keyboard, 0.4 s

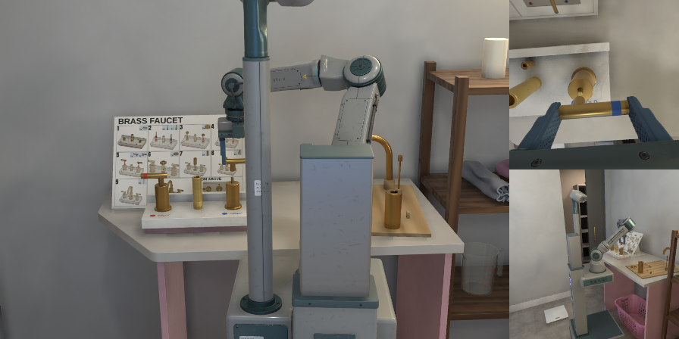R -54 512 1757, 0 100 5, 100 0 4, 74. Base. Camera 706, -1 29 96, 100 2 0

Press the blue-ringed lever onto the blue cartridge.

> a3 f6 x10
